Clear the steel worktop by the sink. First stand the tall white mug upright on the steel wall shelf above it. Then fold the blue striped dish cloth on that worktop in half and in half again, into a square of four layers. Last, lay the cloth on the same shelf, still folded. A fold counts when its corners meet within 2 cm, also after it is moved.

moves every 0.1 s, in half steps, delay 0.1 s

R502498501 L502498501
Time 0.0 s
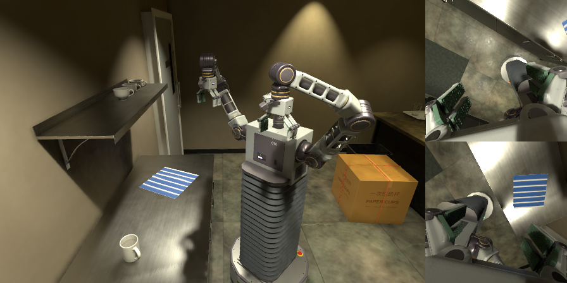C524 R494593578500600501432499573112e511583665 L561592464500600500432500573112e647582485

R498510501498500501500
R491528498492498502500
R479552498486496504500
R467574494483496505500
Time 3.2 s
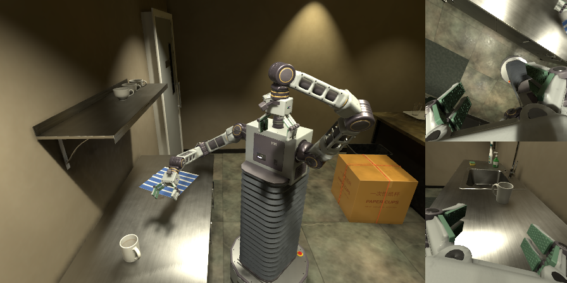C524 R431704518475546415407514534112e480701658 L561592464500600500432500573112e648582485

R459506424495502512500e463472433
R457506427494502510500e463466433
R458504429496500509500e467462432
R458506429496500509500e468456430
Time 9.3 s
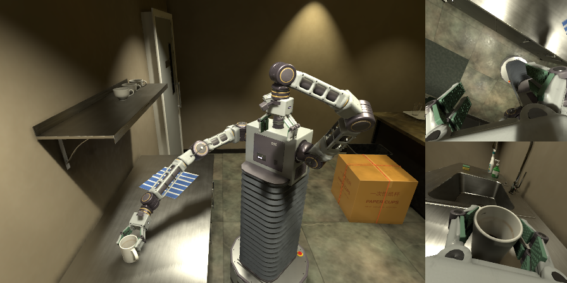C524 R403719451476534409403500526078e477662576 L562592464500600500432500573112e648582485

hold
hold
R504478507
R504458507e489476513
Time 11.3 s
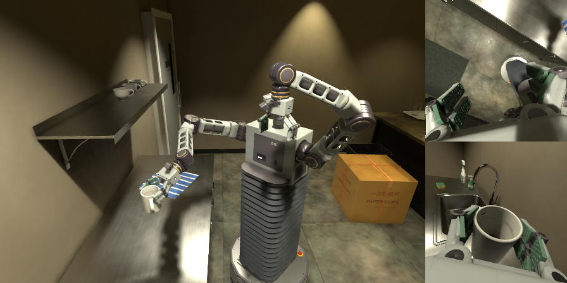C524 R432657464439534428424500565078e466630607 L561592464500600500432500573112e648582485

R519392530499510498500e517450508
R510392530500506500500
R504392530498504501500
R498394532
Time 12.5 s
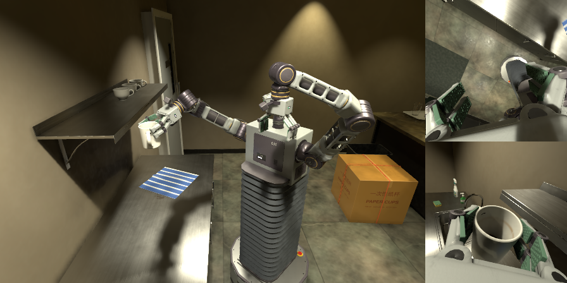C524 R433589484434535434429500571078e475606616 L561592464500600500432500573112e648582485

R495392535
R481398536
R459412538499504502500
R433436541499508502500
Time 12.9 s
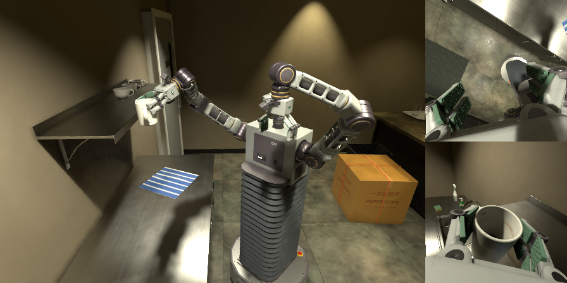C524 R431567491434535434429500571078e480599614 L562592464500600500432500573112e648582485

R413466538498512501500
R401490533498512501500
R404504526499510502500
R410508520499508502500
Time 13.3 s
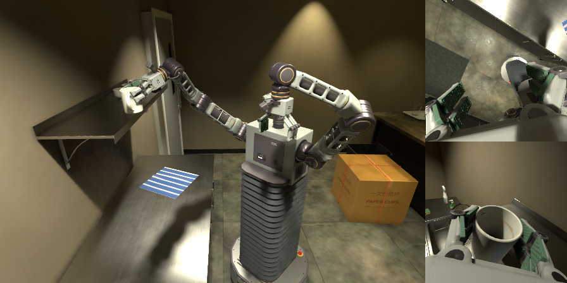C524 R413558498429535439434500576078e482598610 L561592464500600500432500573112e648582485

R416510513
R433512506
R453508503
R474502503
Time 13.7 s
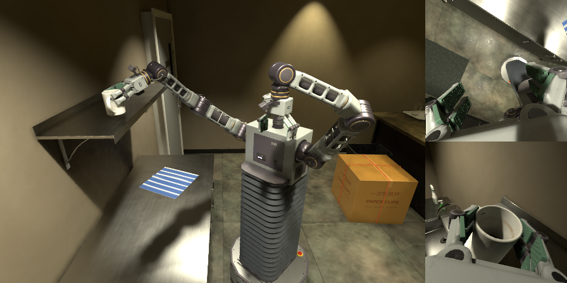C524 R395561501427535441437500578078e482601603 L561592464500600500432500573112e648582485

R493500504
hold
hold
hold
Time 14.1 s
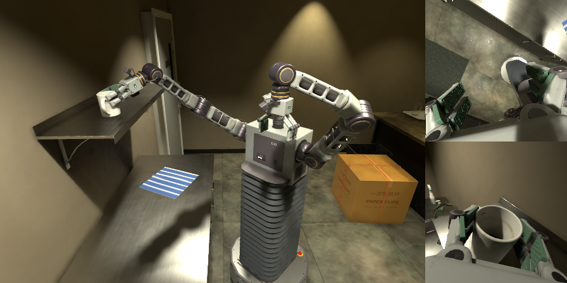C524 R390563501427534441437500578078e483602600 L561592464500600500432500573112e648582485

hold
hold
R507498502
hold
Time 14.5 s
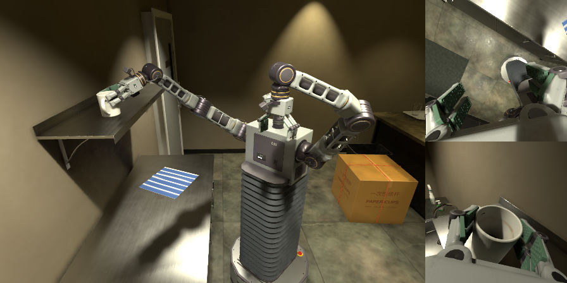C524 R390563501427534441437500578078e483602600 L561592464500600500432500573112e648582485

R507496504
hold
hold
R505510503
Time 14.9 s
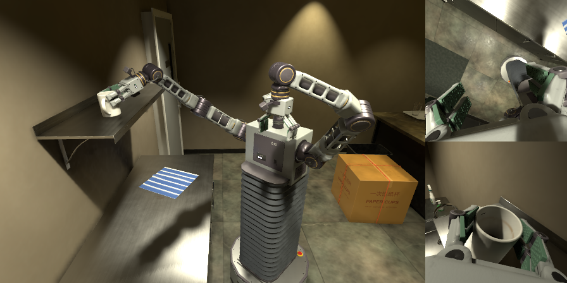C524 R390563501427534441437500578078e483602600 L561592464500600500432500573112e648582485

R505524503
R504526505
R502516506
R504512505
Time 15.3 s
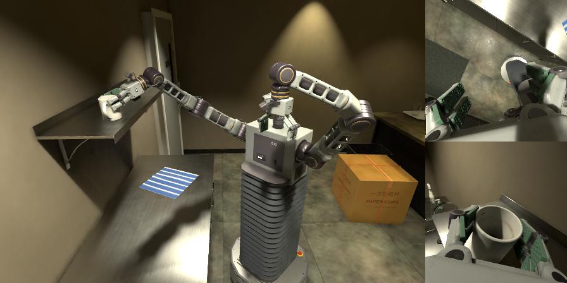C524 R390567501427534441437500578078e479604605 L561592464500600500432500573112e648582485

R507510502
R507506502
R504506501
hold
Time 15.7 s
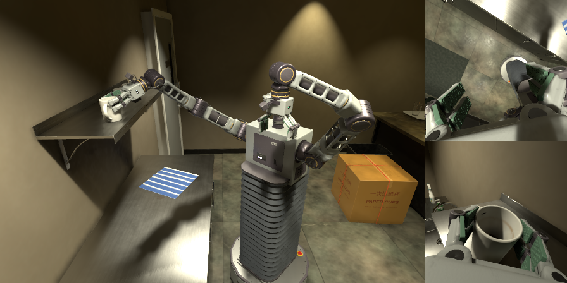C524 R390569501427533441437500578078e478605608 L562592464500600500432500573112e648582485

hold
R502508499501500498525
hold
hold
R503496503
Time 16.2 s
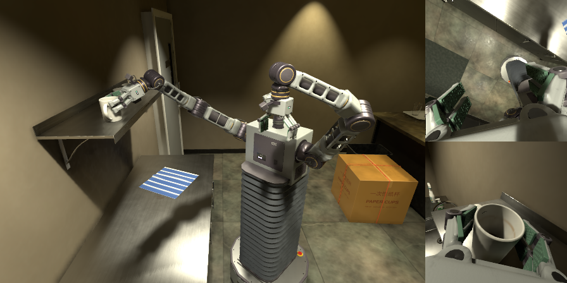C524 R390570501427534441437500578092e478605607 L561592464500600500432500573112e648582485

hold
hold
R511494511500500500503
R527492522
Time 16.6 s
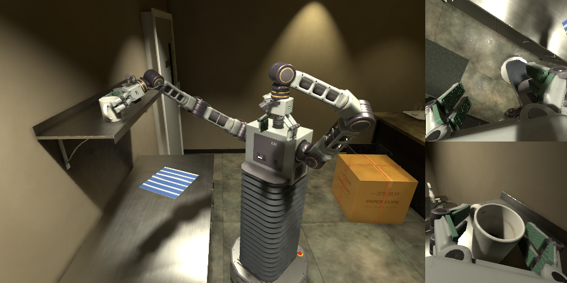C524 R390570501427534441437500578103e478605607 L561592464500600500432500573112e648582485

R543488536500500500505
R556484547
R566486552501504498500
R572490553501508496500
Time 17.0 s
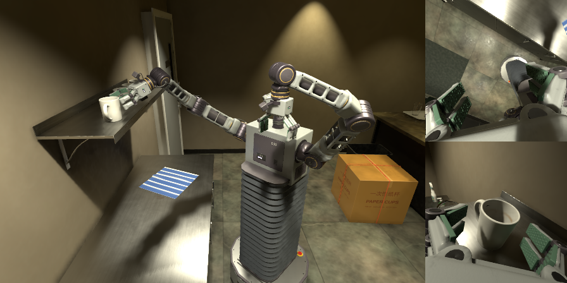C524 R398568507427534441437500578109e476605618 L561592464500600500432500573112e648582485

R582496548500514494500e508484545
R590504548502522491500e516476537
R593520551505528486500
R586538555503530482500
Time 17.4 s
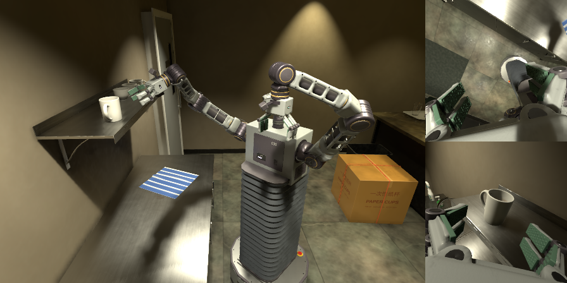C524 R415568518422536449446502584109e477602631 L561592464500600500432500573112e648582485

R566558559503530481500
R537578558502526477500
R515592556503522474500 L502508501500498500500
R505600555503520474500 L506526500501494502500
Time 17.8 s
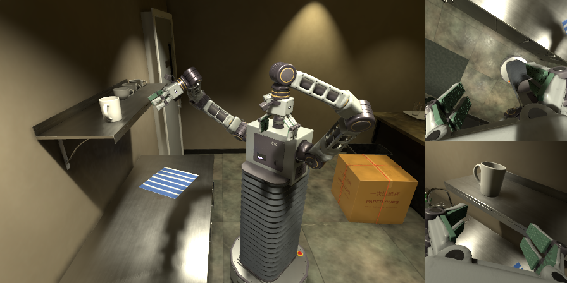C524 R430579530418547466465507594109e478602638 L562592464500600500432500573112e647582485

R504600553501520475500 L514550496504490505495
R506598552502520477500 L521572492506484507500
R508596552504520476500e488530530 L526586489506480507491
R508596552503520474500e490530530 L528594488506480507500
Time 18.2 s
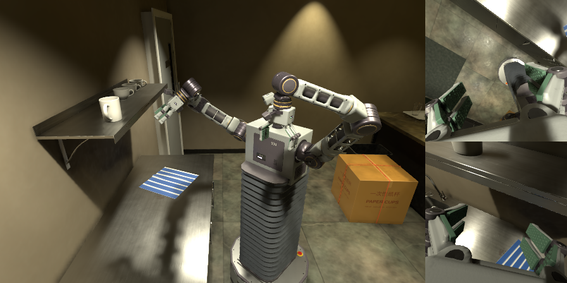C524 R430601542424561478481511598109e474609646 L563603463497600502426496568107e655586481

R506596552502518477500e490534530 L526596489506480509496
R504598553502518477500e490538530 L524596489506478509500
R502598553502520477500e491538529 L525596491506478507497
R504596553502520477500 L525596491506480507500
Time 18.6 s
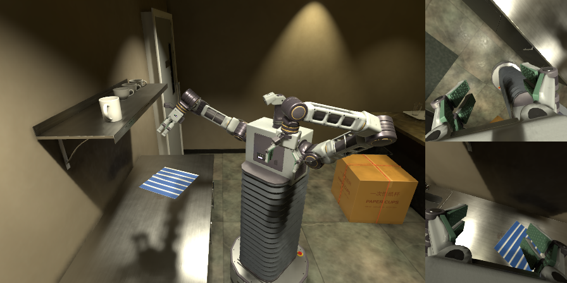C524 R431620551431572487495512599109e472617654 L568622460491599505418490557099e668597475

R504596553502518477500 L524596489506480507496
R504596553499518475500 L526596489506480507500
R504596551500518477500 L526596489506480509496
R502594551500518477500 L526596489506478509500
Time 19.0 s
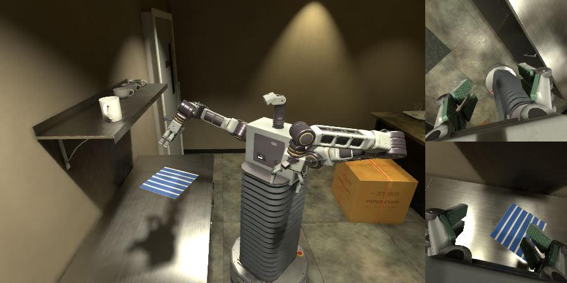C524 R432645564445584498513511598109e471627662 L573646457484598508410482540092e679612470

R501592549500516477500 L524594489506478507497
R498588546500514477500e507534531 L522588490505480505500
R497580540499510480500e507530525 L523580492505484505496
R494562533498508486500e505526519 L519564493504486505500
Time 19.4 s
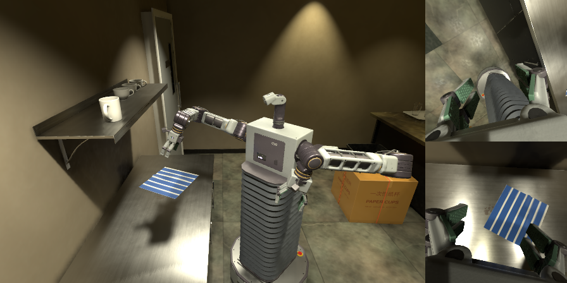C524 R432666575460592503527508596109e472636670 L578668454477597510406475525084e688633466

R497552528499508488500e504522514 L515552496503488503500
R496546524499506488500e506514513 L514548496502490501500
R495548526499506488500 L514550496503490503496
R493554529499506488500 L515556496503488503500e504590515
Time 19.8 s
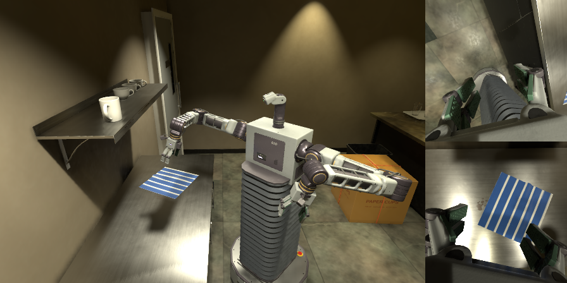C524 R431679581470595504533506594109e474642675 L581681453473596511405472515080e690658465

R493560529498506486500 L517562493503486503500e509574525
R492566533496506485500 L519568493503486503496e513576534
R488580539495508481500 L521580492504484505500e513588546
R487590543496508478500 L522590490504480507497e516586558
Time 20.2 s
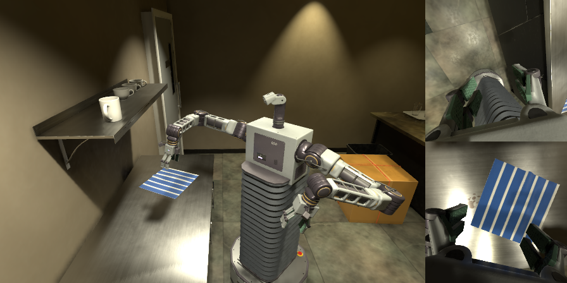C524 R429692587480598503538504592109e477647679 L584695451469594511405468505072e691679471

R487590543496508478500 L522588490506480507500
R487578537495506483500 L520578490505484505500
R491556527497504488500 L515556494503488503500
R497534518498504492500 L510534497501492502500
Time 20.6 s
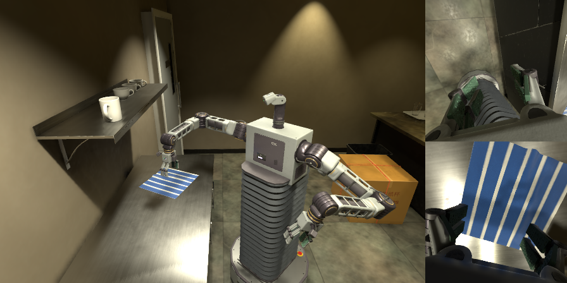C524 R426712596496600501543501590109e479652683 L588714449463592510407464490069e695695484

R500512508 L506514498
hold
R502496499 L502496501500500500500
hold
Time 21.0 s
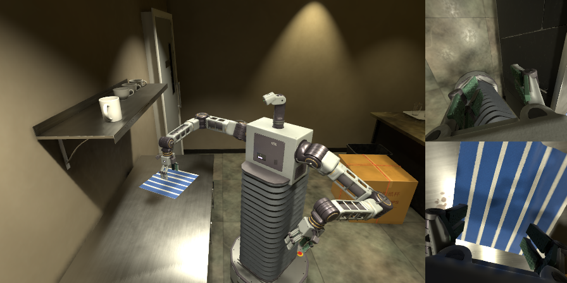C524 R425717598500600500545500589109e480653684 L589719448461592509408463487069e696698487

hold
hold
R501496502 L502496501
R500496500
R500496500 L502496501
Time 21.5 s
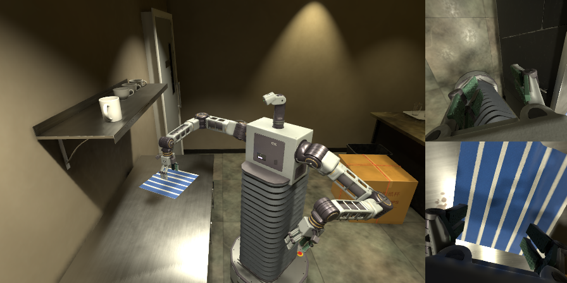C524 R425717598500600500545500589109e479653683 L589719448461592510408463487069e696698487

hold
hold
R503516503
R501540504
R502562506
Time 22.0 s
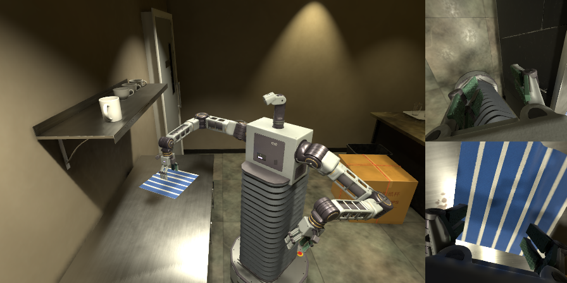C524 R425718598500600500545500589109e479653683 L589719448461592510408463487069e696698487

R502570506
R502558506
R501540504
R502528501
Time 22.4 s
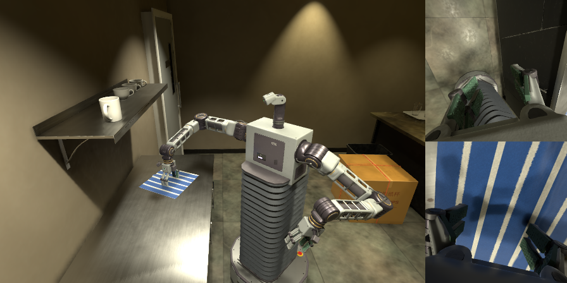C524 R425732599500600500545500589109e479654682 L589719448461592510408463487069e696698487

R502520501
R502510501
R502508501
hold
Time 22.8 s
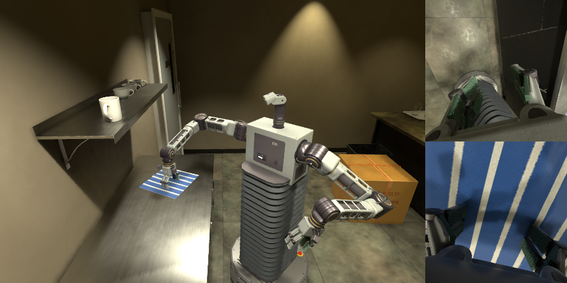C524 R425736599500600501545499589111e478654681 L589719448461592510408463487069e696698487

hold
R508504483
R514502467
R520502451498502501500e481486468
